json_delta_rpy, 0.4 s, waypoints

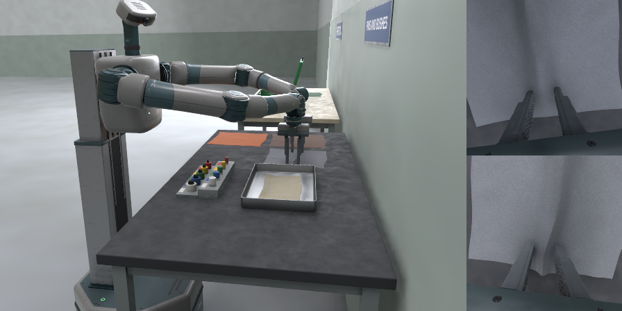R 698 110 13, 0 0 -100, 100 -6 0, 36. L 714 309 13, 0 0 -100, -100 7 0, 35. Base. Camera 737 -1613 534, -16 95 -28, 99 17 -1

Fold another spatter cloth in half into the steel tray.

{"right": {"position": {"x": 0.4, "y": 0.0, "z": -3.2}, "rotation": {"roll": 0.0, "pitch": 0.1, "yaw": 0.0}, "grip": 0.19}, "left": {"position": {"x": 0.2, "y": -0.3, "z": -3.4}, "rotation": {"roll": -0.1, "pitch": 0.0, "yaw": 0.0}, "grip": 0.19}, "base": {"forward": 0.0, "left": -0.1, "turn_left": 0.0}}
